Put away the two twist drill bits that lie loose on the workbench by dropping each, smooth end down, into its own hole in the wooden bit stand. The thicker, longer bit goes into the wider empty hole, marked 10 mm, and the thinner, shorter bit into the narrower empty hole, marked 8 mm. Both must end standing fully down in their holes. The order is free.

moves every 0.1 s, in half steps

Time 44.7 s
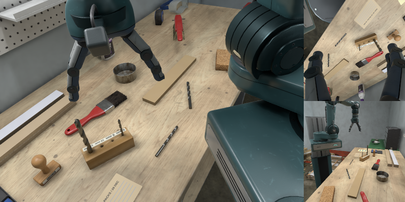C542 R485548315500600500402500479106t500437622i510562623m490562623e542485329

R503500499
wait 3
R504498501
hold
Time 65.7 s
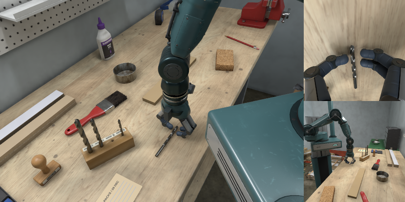C542 R509623351500600500583500444017t500484608i510515609m490515609e536515347

R503510499
R503512499
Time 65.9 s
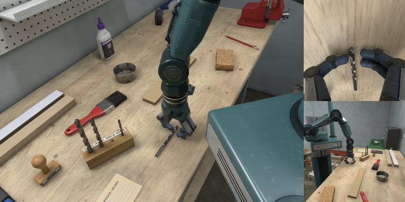C542 R509624351500600500583500444017t500484608i510515609m490515609e535516347

R502512501
R503498499t500504501i500497501m500497501
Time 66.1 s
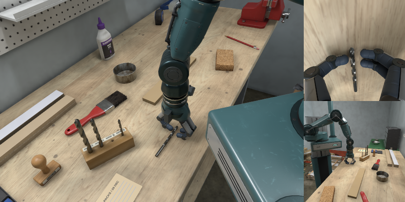C542 R509624351500600500583500444017t500484607i510515608m490515608e535516347

Rt500505501i500496501m500496501
Rt500505501i500496501m500496501
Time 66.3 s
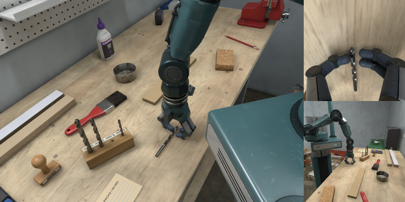C542 R509624351500600500583500444011t500487608i510513609m490513609e535516347

Rt500504500i500495500m500495500
Ri500495500m500495500
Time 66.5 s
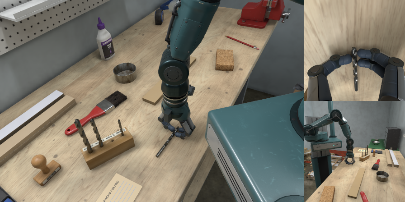C542 R509624351500600500583500444006t500490608i510510609m490510609e535516347

Rt500503500i500495500m500495500
Rt500498500i500495500m500495500
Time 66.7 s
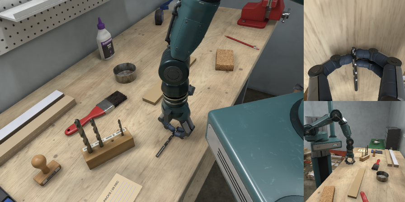C542 R509624351500600500583500444004t500490608i510508609m490508609e535516347

Rt500501498i500498499m500498499
R500502500t500506496i500496497m500496497
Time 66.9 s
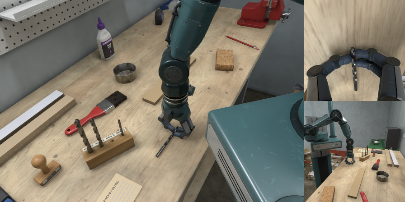C542 R509624351500600500583500444004t500489608i510507609m490507609e535516347

Rt500511493i500494495m500494495
hold
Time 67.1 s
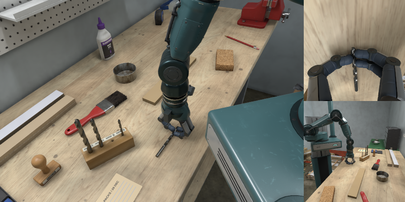C542 R509624351500600500583500444002t500491607i510507608m490507608e535516347

Rt500510494i500493496m500492496
hold
R503498499
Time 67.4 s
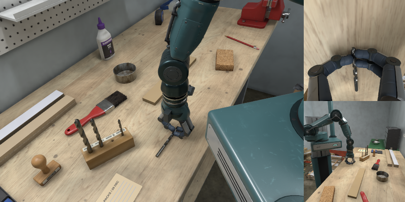C542 R509624352500600500583500444002t500491607i510507608m490507608e535516347

R504482499500502500500i500492496
R504458499500504500500
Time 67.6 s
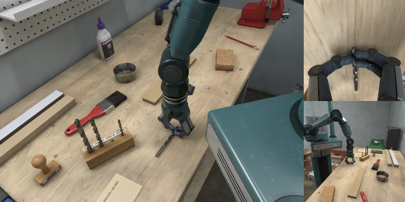C542 R509623352500600500583500444001t500491607i510507608m490507609e536515347

R512434496496518494500
R522420491491536490500
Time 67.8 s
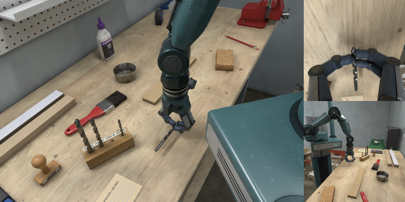C542 R510616351501600499579498439001t500491607i510507608m490507609e539510347

R527430489486546486500
R527448484485550484500
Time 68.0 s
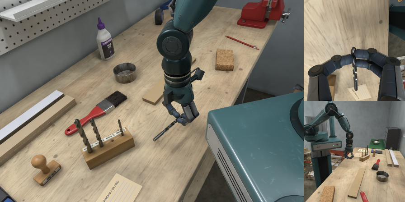C542 R513608350505600493568491427001t500491607i510507608m490507609e543505347

R522464480483552483500
R519472477481552483500
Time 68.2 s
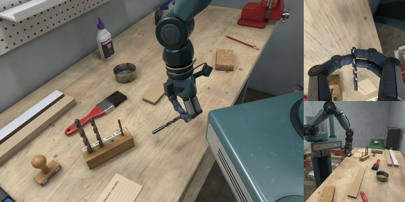C542 R515604348509599486551483416001t500491607i510507608m490507609e545503348

R513476475481550483500
R509478474481550481500
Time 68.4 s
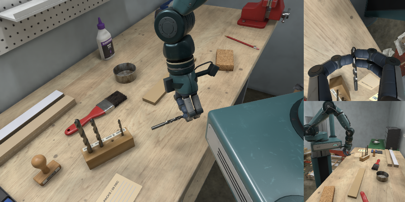C542 R517601345512596476533474409001t500491607i510507608m490507609e546502349

R506480472480550480500
R504480472480548480500
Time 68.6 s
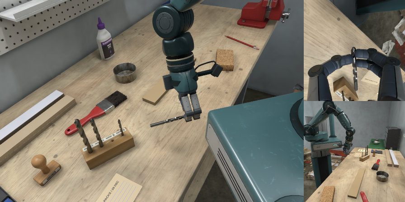C542 R517599342514593467513465407001t500491607i510507608m490507609e545502351

R499480472480548480500
R494480470480548480500e501508509
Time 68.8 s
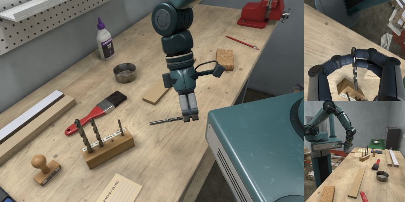C542 R517597339514589457493458410001t500491607i510507608m490507609e545502352

R489480471478548479500
R487478472476548479500
